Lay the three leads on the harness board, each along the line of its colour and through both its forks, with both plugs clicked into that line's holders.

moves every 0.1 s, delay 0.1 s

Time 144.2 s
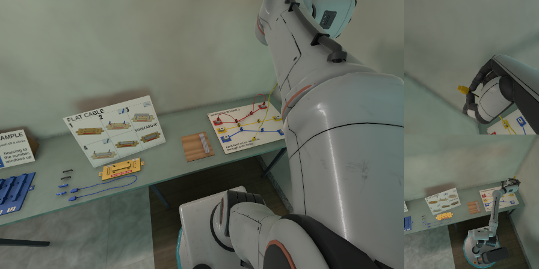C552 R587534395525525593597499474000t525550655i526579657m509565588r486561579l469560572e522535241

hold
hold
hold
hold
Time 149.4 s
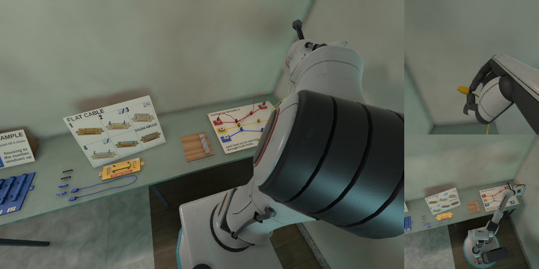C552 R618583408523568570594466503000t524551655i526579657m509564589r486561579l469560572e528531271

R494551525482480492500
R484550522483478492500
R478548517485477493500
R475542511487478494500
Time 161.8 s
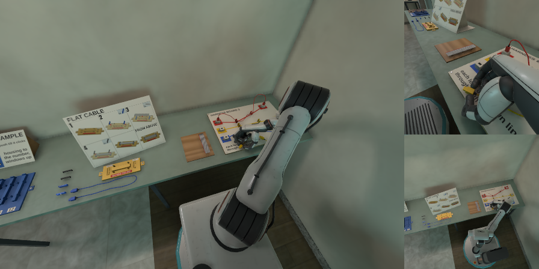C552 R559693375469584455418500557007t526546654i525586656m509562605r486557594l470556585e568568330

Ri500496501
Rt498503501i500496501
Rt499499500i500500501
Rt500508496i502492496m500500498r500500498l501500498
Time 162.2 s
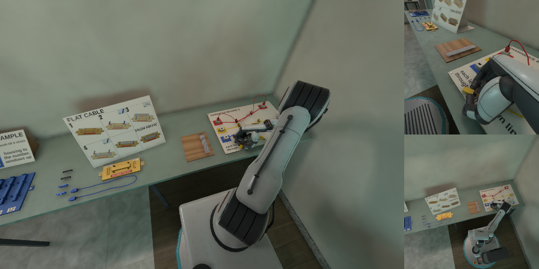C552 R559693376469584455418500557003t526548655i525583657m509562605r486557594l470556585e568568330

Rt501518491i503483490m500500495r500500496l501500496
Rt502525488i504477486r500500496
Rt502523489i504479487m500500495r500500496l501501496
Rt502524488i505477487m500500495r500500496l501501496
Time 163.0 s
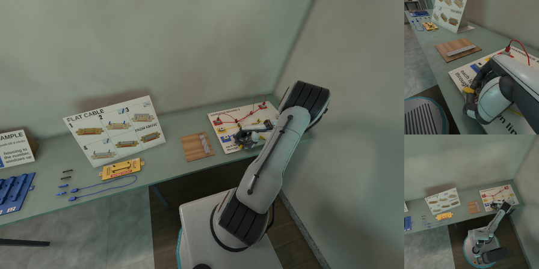C552 R559693375469584455418500557000t526550654i526581656m509562595r486557585l470557577e568569330

R499502500501500500500i505477486m500501496r499501496l500501497
R498494501504499501500
R495484504508497502500
R491480508517493503500t502520490i504480488m500502498r500502498l500501498
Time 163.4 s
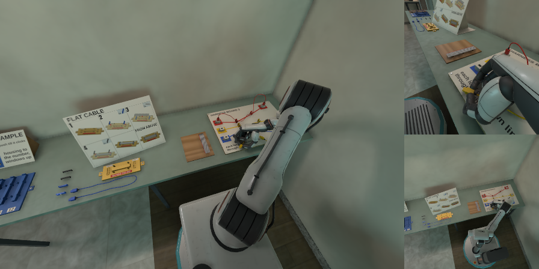C552 R558691376468585458417497556001t525550654i526581656m509563590r486558581l469558573e568567329

R486483512526490504500t501516492i503484491m500501497r500502498
R484486514530489503500m500501498
R484488514530489503500t502519491i503481489r499502499
R484490514530490502500t503522489i505479487m500500501
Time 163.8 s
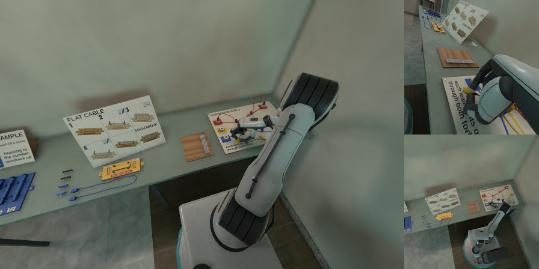C552 R551683384469595494410473534002t525550654i526581656m509564588r486560579l469559572e563558323

R484490514531491501500t504524487i505477485
R484490514531491499500t503524488
R484491514531492498500
R484492515530493497500
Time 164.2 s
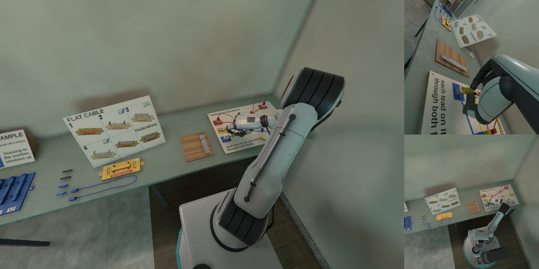C552 R544679393469589534406465506001t525550654i526581656m509564589r485561579l469559572e560553319

R483492515530493496500
R483493515529493494500
R484493516529493493500
R483493517529494492500
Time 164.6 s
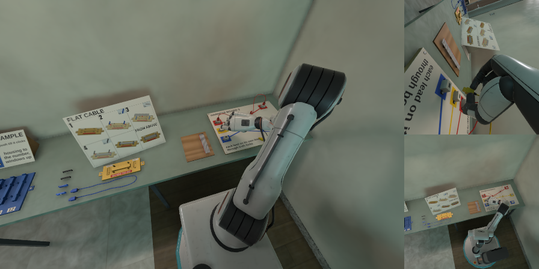C552 R538674401471572563404475485001t525550654i526581656m509564589r485561579l469559572e557551318

R484494516529494491500
R485496515526495490500
R488500513521496491500
R491507509514497494500
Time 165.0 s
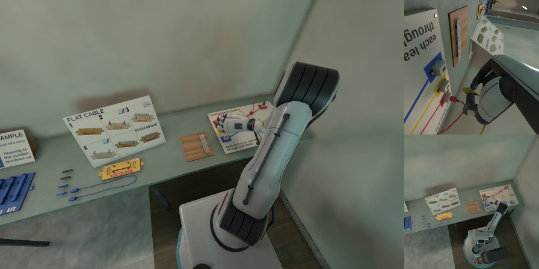C552 R531670410474543586404500471001t525550654i526581656m509564589r485561579l469559572e553551319

R495513504508499497500
R498510501t503522488i505478486
Rt503518491i504482489m500501499r500501499l500501499
R500501499500499499500t502514494i503486492m500501498
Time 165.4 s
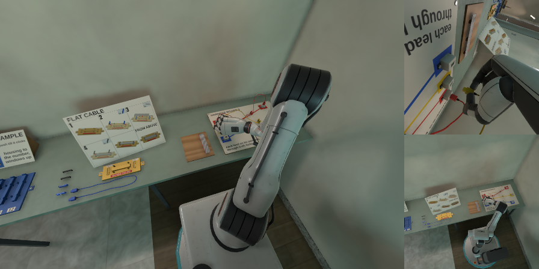C552 R530673412474537589405505470001t526550654i526581656m509564589r485561579l469560572e554553322

Rt501510496i502489495
Ri500489494m500499500l501499500
Rl501499501
hold
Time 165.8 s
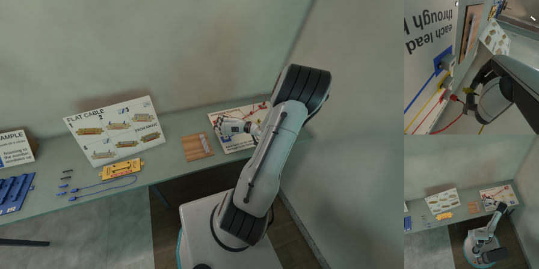C552 R530674412474537589405506469002t526550654i526581656m509564588r486562578l468560571e554553322

hold
hold
Rm500500501r500500501
hold
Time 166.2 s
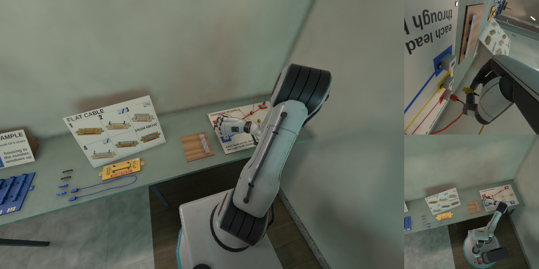C552 R530673412474537589405506469002t526550654i526581656m509564588r486562578l468560571e554553322

hold
R501505499499500501500
R503510498499499501500
R503512498499499501500
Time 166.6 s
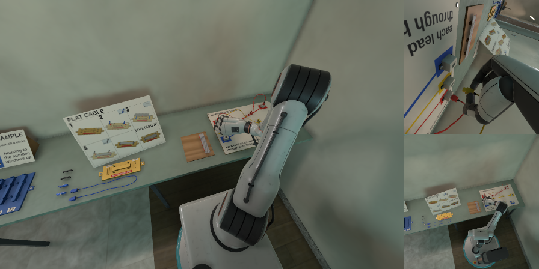C552 R530675411473538588405505469002t525550654i526581656m509564589r486562579l468560572e555553323

R503512499499499501500
R502512499
R500511499499500500500
R499507499
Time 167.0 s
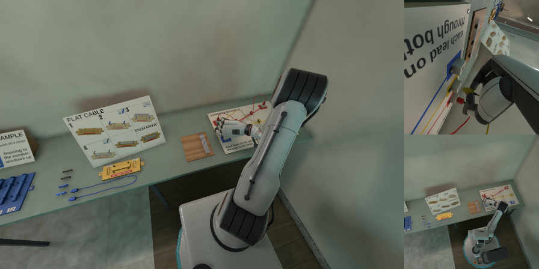C552 R531680411471539588405503468002t525550654i526581656m509564589r486562579l469560572e557557326

hold
hold
R500501500497501497500
R499502501495502495500
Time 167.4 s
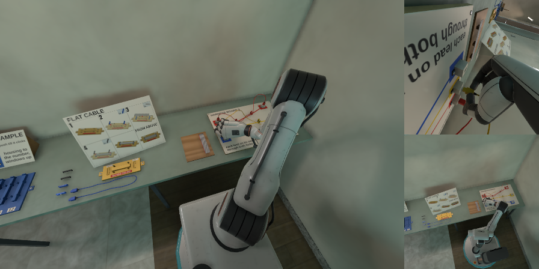C552 R531681411472540587405504468002t525550654i526581656m509564589r486562579l469560572e558558327

R499502501496502496500t502512495i502488494
R499504499t502511495
R500504499i502489494
R500504500t502510496
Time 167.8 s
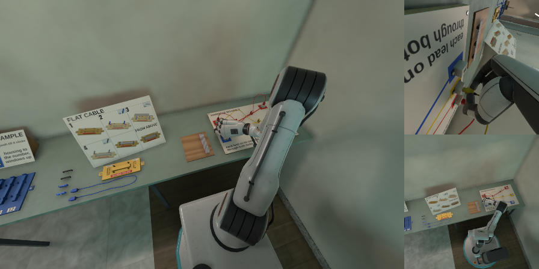C552 R531682411476545586405507470002t526550654i526581656m509564589r486562579l469560572e555556325

R500504500t502511495i502488493
R500505499t502514494i503486492
R500505499t503517492i504483490
R500505499t504519491i504481489
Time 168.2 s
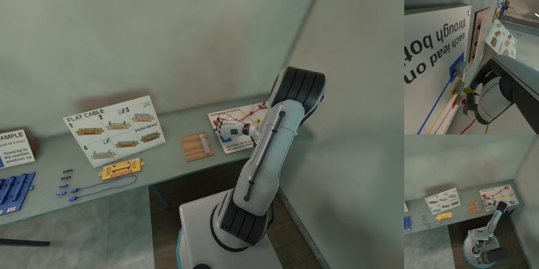C552 R530683411475545586405507469001t525550654i527582656m509564589r486562579l469560572e555556326

R501505500t504521490i503478487
R502505500t505523488i502476484
hold
hold
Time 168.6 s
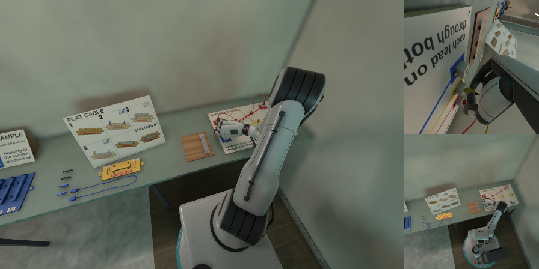C552 R531683411476545586405507470001t524551654i526582657m509564589r486562579l469560572e555556326

Ri505476485
hold
R501504501500497502500
R501504501499496503500
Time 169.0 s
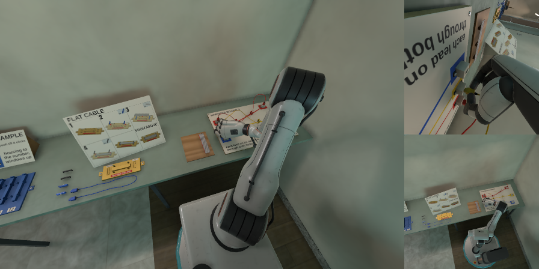C552 R531683411475545586405506469001t524551654i526582657m509564589r486562579l469560572e555556326

R501504500499502503500
R500505500499507503500
R500506500500503502500
R501506500500496501500
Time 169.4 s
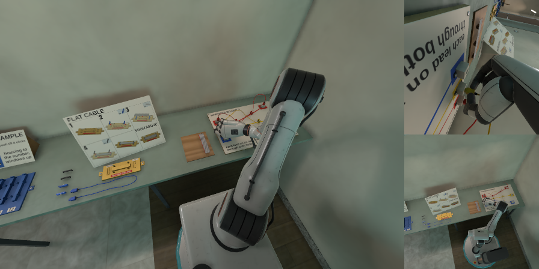C552 R531684411475545586404502471001t524551654i526582657m509564589r486562579l469560572e557558327

hold
R500506500500500500500
R500506500500502500500
hold
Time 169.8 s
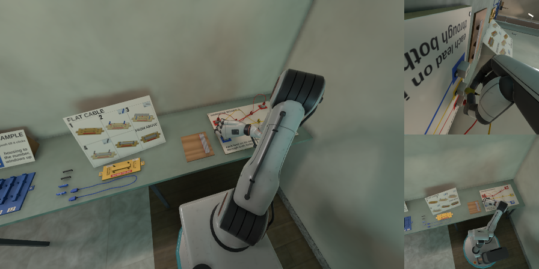C552 R531684411473545585405502469001t524551654i526582657m509564589r486562579l469560572e557559327

hold
R500507499
R500508499
R500509499
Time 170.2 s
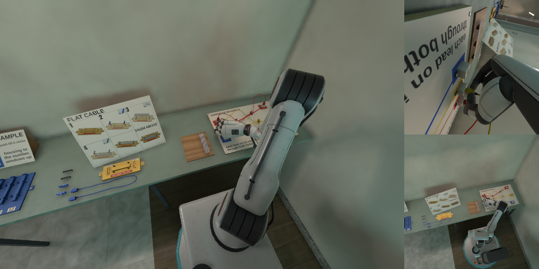C552 R531684411473545585405502469001t524551654i526582657m509564589r486562579l469560572e557558327

R500509499t504523488
R500508499
R499508499
hold
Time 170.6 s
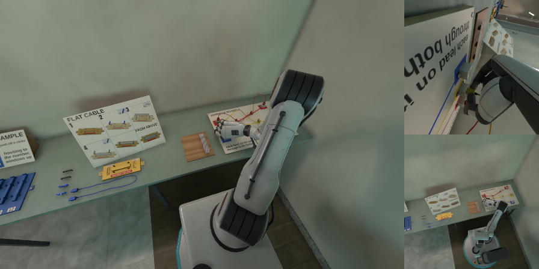C552 R531685411473545585405501469001t524551654i526582657m509564589r486562579l469560572e557559328

R500508499500500499500
hold
hold
R499504499t503518491i504481489
R499501499t501506497i501493497
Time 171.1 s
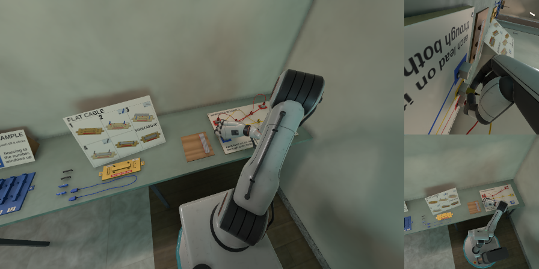C552 R531685411474546585405502470001t524551654i526582657m509564589r486562579l469560572e557559328

R499500499t500499500i500501500
R499500499t500499500
Rt500498500i500502500
R500500499t500498500i500502500
R501499496t499495500i499507500m500499503r500499502l500499502
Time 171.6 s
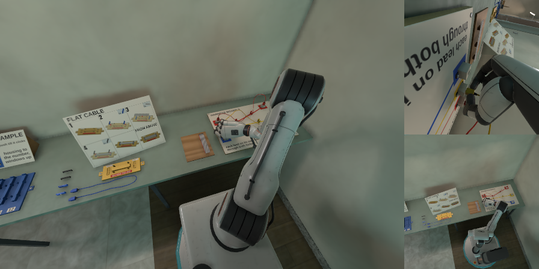C552 R531684411474545585405502469004t524548654i525583657m509564589r486562579l469560572e557558327

R502498492t500492501i499507500m500499508r500500505l501496504
R504496487t500495500m500499508r500499506l501499506
R506494482t501499500m499500509r500495507l502497505
R507490478m499500508r500497508l501499507
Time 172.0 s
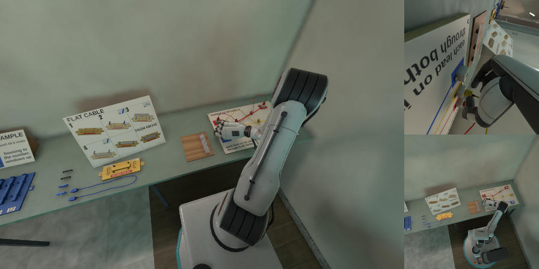C552 R532683407474545585405502469014t524541655i525591657m509563596r486561584l469557576e557557325

R508487477499501500500m500499507l501499506
R507488485496505501500r500501504l500501504
R506490496491511502500m500500502r500500503l500500502
R508488503486518503500m500500501r500499502
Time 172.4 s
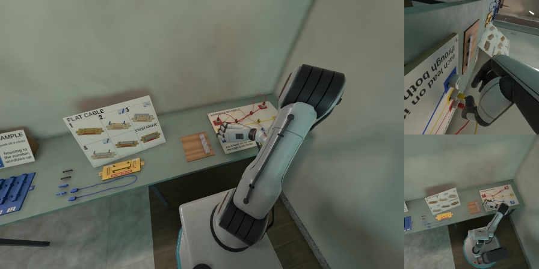C552 R535678399476547585404501473013t525542654i525591657m509561604r486558592l470556583e557551318

R510485504484524504500
R512484503484526505500m500500501l501500501
R512485503484526507500
R514486504485527508500
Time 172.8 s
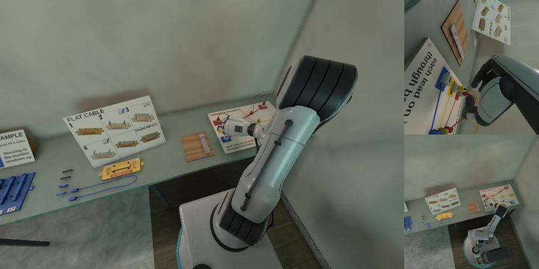C552 R541673400500565576400492506013t525542654i525591657m509561605r486557594l469555584e548541307

R515488505487528509500
R515490505489528510500
R516493505490528511500
R517495505490528512500
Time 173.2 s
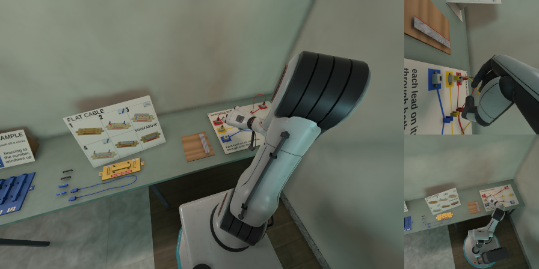C552 R548668401517581556414485549013t525542654i525591657m509561605r486557594l470555585e541536297

R518497505491528513500
R519499505492528513500
R519501505492528513500
R518502505493528513500
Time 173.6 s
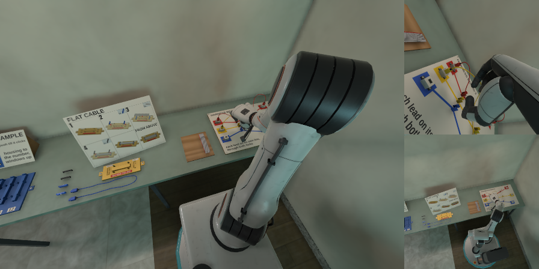C552 R557667402519593532452480585013t525542654i525591657m509561605r486557594l470555585e538535294

R517504505494527512500
R514507504494525511500
R511509503495522510500
R508509502496517508500
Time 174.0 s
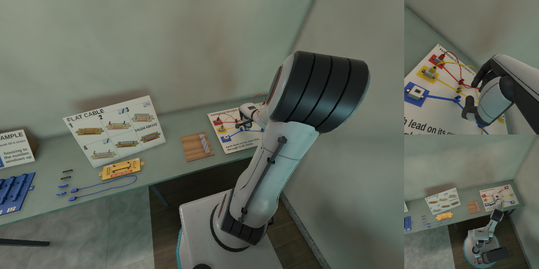C552 R563669403511598518489484598013t525542654i525591657m509561605r486557594l470555585e538535296

R507507502497512506500
R504504501499506502500
R501501500500502500500
hold
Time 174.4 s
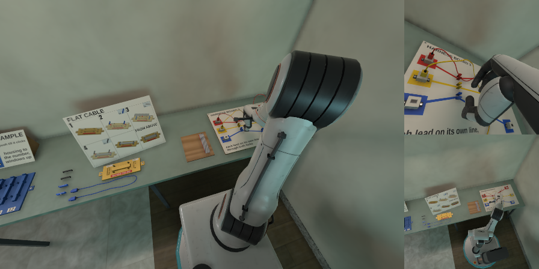C552 R565672403504599512509488599013t525542654i525591657m509561605r486557594l470555585e539536298

hold
hold
B500493500
B500479500
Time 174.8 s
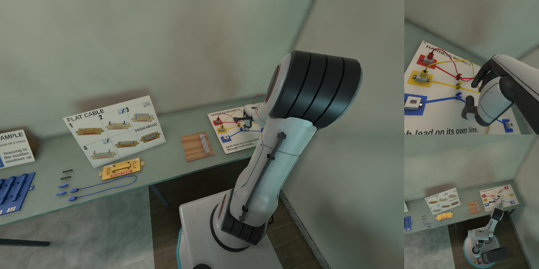C552 R565672403505599512509488599013t525542654i525591657m509561605r486557594l470555585e538536298

B500464500
B500453500
B500446500
B500442500
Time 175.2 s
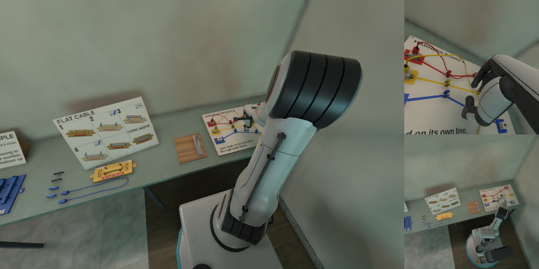C552 R570670409505599512508488599013t525542654i525591657m509561605r486557594l470555585e544534304

B500443500
B500447500
B500455500
B500466500
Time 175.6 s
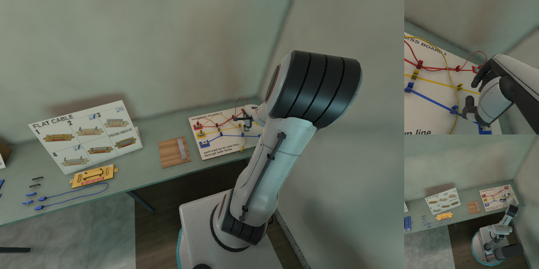C551 R568670409504599512508488599013t525542654i525591657m509561605r486557594l470555585e543534303

B500481500
hold
hold
R502503499499500501500 B500500500
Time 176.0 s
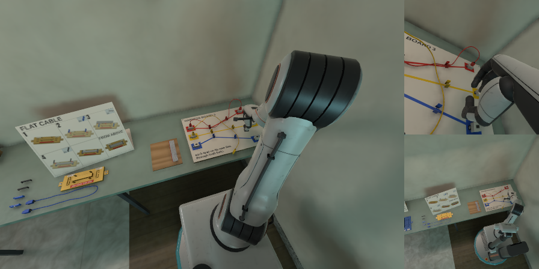C551 R567671409504599512507488599013t525542654i525591657m509561605r486557594l470555585e542535304

R506505499498500502500
R509507499497501502500
R509507498496501502500
R510508498495501502500
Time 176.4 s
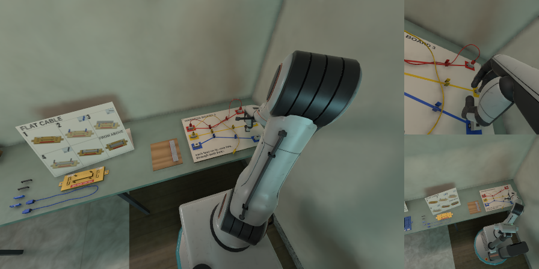C552 R570675403502600509509491599013t525542654i525591657m509561605r486557594l470555585e543538300

R511508498495501501500
R509507498496501500500
R506505498497501500500
R503502499498500500500
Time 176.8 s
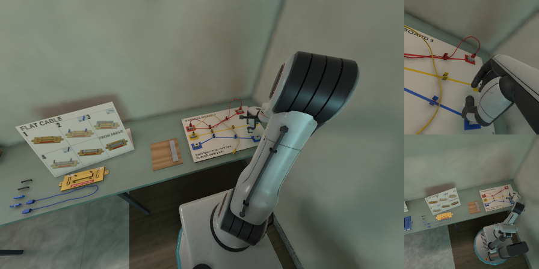C552 R574678401500600501511499599013t525542654i525591657m509561605r486557594l470555585e546540303

hold
hold
hold
R488504506500508501500t500501500i500498499
